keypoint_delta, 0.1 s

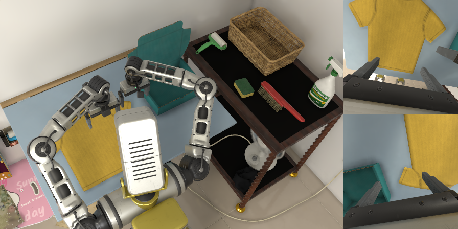R -73 1303 967, 0 100 0, -84 0 -55, 110. L -186 1254 824, 0 100 0, 85 0 53, 110. Base. Camera 1460, 6 82 56, 100 -7 0

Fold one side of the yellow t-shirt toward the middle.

R499505502495500496505500503 L506507498495500497505500504 B500500500
